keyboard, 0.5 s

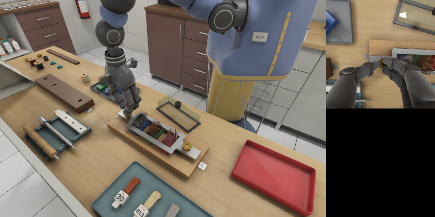R -144 427 501, 1 100 0, 79 0 -61, 9, tips 0 -16 177, 15 15 178, -15 15 178. Base. Camera 512, -1 66 75, 100 1 0

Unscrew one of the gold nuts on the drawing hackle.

> d6 w3 e50 x1
